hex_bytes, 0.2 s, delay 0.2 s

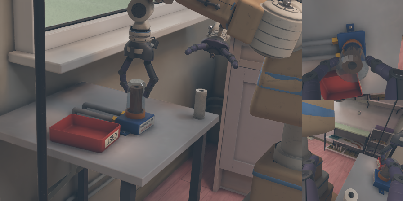R 205 389 1438, -21 11 -97, -96 -18 19, 126, tips 0 -74 146, 0 74 147. L -13 469 1337, 0 100 0, 84 0 -54, 48, tips 0 32 146, 0 -33 147. Base. Camera 585, 2 35 94, 100 -6 0

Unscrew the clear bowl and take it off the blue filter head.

8008038048008008000008008008008008008008008008008017F8BD48CE800800800800800800800800800
